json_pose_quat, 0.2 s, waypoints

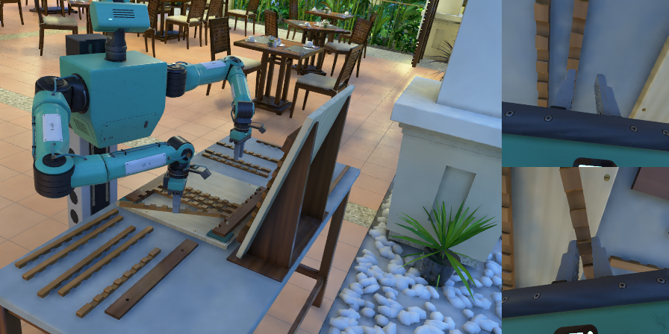R 497 -66 73, 1 0 -100, 66 -75 0, 17. L 316 430 64, 0 0 -100, 25 -97 0, 26. Base. Camera 1467 -943 863, -56 71 -43, 74 66 13
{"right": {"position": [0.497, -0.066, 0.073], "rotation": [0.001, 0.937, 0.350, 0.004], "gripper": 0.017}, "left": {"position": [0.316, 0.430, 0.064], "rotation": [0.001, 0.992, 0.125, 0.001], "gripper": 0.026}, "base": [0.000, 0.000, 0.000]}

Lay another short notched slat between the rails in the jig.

{"right": {"position": [0.490, -0.037, 0.074], "rotation": [0.001, 0.962, 0.271, 0.002], "gripper": 0.008}, "left": {"position": [0.310, 0.446, 0.055], "rotation": [-0.001, 0.992, 0.126, 0.000]}}
